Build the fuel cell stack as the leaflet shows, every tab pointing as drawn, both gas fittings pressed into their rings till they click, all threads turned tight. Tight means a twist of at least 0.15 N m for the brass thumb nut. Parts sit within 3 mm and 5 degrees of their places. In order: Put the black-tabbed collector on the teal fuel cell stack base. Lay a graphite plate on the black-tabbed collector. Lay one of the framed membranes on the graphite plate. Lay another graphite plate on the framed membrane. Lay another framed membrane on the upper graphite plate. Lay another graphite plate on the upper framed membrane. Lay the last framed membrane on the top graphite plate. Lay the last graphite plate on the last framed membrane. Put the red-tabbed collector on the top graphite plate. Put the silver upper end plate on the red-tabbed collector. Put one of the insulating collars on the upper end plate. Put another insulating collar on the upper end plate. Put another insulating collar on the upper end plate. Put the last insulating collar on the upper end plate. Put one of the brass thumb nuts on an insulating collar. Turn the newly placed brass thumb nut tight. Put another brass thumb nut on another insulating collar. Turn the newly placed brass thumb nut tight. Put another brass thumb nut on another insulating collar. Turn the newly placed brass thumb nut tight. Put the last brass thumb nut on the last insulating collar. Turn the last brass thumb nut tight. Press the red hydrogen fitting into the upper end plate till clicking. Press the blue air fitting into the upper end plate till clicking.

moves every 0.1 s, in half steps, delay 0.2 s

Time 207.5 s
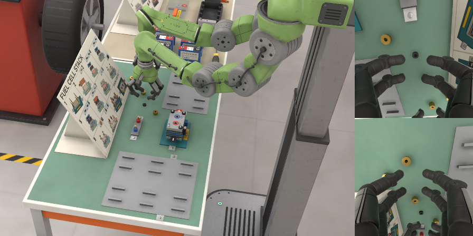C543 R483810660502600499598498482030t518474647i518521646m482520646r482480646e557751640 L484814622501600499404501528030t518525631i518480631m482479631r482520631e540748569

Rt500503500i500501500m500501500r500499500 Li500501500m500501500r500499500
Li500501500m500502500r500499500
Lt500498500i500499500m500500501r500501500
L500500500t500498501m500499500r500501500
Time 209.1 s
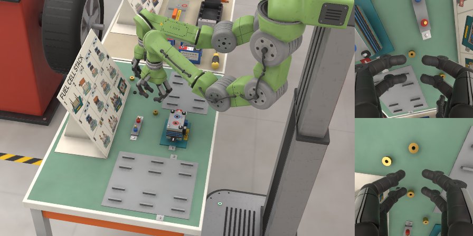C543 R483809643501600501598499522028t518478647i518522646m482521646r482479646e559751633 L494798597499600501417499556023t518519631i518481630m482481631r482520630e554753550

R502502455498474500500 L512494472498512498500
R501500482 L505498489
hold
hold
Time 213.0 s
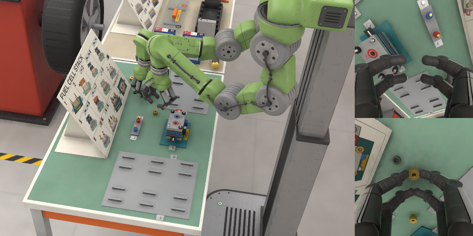C543 R483817632499600500590500543014t518486646i518516646m482506643r482494643e562756630 L497796590500600500423500563023t518519631i518481630m482481631r482520630e558754547

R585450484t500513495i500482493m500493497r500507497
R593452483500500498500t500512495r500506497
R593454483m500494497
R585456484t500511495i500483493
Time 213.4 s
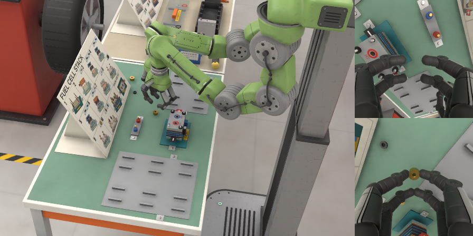C543 R498806629499600500590501543014t518486647i518516646m482506643r482494643e577755629 L497796590500600500423500563023t518519631i518481630m482481631r482520630e558754547

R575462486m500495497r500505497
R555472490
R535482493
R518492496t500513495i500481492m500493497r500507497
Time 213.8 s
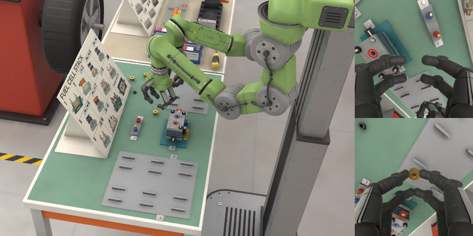C543 R514798626499600500590501543014t518486646i518516646m482506642r482494643e590753629 L497796590500600500423500563023t518519631i518481630m482481631r482520630e557754547

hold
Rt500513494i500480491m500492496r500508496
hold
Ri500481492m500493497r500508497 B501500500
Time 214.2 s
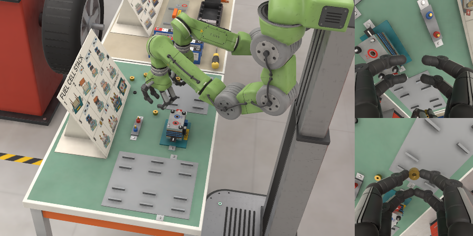C543 R517797625500600500590500543014t518486646i518516646m482506642r482494642e592753629 L497796590500600500423500563023t518519631i518481630m482481631r482520630e557754547

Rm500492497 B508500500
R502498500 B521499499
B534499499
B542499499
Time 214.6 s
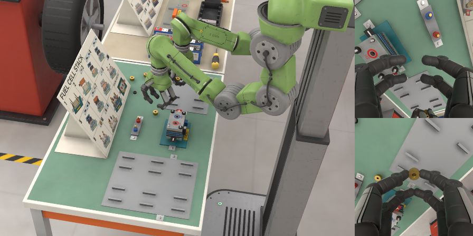C543 R515796626499600500590500543014t518486646i518516646m482506643r482494643e588753630 L495796590499600501423499563023t518519631i518481630m482481631r482520630e554754547

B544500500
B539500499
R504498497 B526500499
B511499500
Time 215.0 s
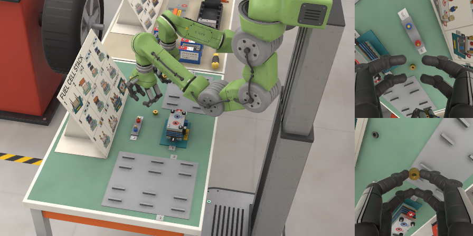C543 R498797629500600500590500543014t518486646i518516646m482506643r482494643e572753633 L478797594500600500423500564023t518519631i518481630m482481631r482520630e537754550

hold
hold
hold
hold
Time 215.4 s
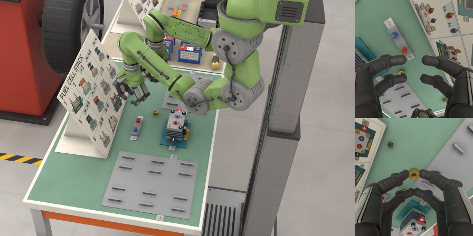C543 R495796630500600500590500543014t518486646i518516646m482506643r482494643e570752634 L474796594500600500423500564023t518519631i518481630m482481631r482520630e536754551

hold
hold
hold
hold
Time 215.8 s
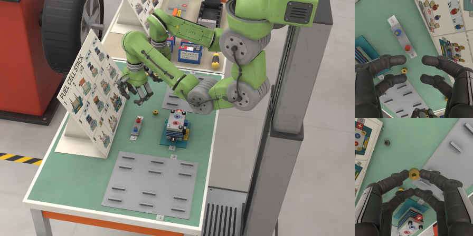C543 R494797630500600500590500543014t518486646i518516646m482506643r482494643e569753634 L474796594500600500423500564023t518519631i518481630m482481631r482520630e535754551

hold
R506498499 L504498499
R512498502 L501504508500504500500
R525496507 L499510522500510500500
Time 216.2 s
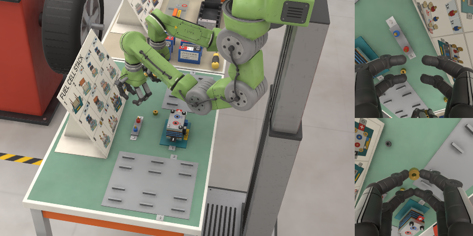C543 R495796630500600500590500543014t518486646i518516646m482506643r482494643e569753634 L474796594500600500423500564023t518519631i518481630m482481631r482520630e535754551

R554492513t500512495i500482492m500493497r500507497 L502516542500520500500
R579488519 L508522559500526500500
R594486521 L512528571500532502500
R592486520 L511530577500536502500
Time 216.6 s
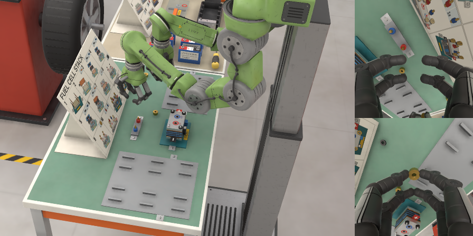C543 R502795632500600500590500543014t518486646i518516646m482506643r482494643e580751634 L474799600501600500429500571023t518519631i518481630m482481631r482520630e533754555

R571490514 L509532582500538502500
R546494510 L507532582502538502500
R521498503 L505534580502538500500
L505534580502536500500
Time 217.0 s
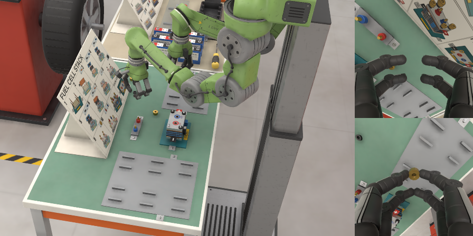C543 R518793636499600500590501543014t518486646i518516646m482506643r482494643e594749633 L476805616500600499449501586023t518519631i518481630m482481631r482520630e529754564

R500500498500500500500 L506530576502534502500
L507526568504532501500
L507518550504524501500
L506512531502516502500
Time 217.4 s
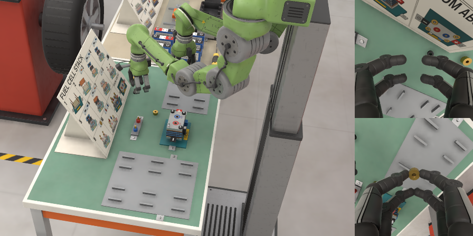C543 R519793636500600500590500543014t518486646i518516646m482506643r482494643e595748633 L477812632500600499472501596023t518519631i518481630m482481631r482520630e525751574

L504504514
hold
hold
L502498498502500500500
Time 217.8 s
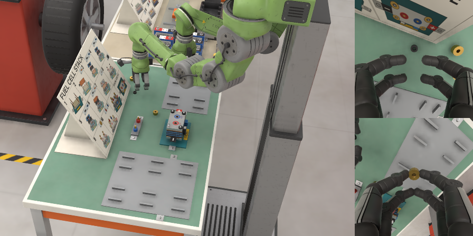C543 R520793636500600500590500543014t518486646i518516646m482506643r482494643e595748633 L478815639500600499482501598023t518519631i518481630m482481631r482520630e524749577

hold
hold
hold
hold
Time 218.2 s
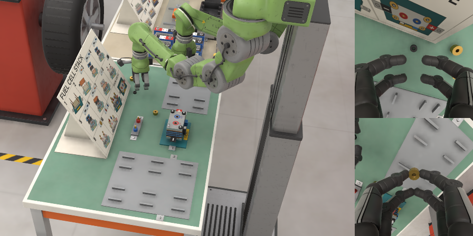C543 R520793636500600500590500543014t518486646i518516646m482506643r482494643e595748633 L478815639500600500482500598023t518519631i518481630m482481631r482520630e524750577

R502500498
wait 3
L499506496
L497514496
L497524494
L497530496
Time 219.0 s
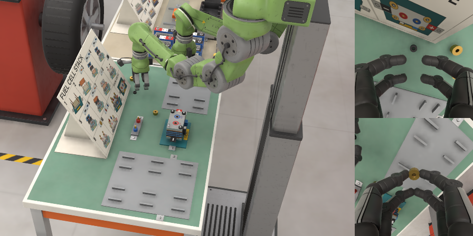C543 R520793636500600500590500543014t518486646i518516646m482506643r482494643e595748633 L477816638500600500482500598023t518519631i518481630m482481631r482520630e524750577

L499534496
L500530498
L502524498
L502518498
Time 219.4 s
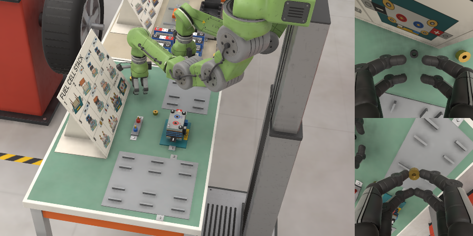C543 R519793636500600500590500543014t518486646i518516646m482506643r482494643e595748633 L477822638500600500482500598023t518519631i518481630m482481631r482520630e524750578

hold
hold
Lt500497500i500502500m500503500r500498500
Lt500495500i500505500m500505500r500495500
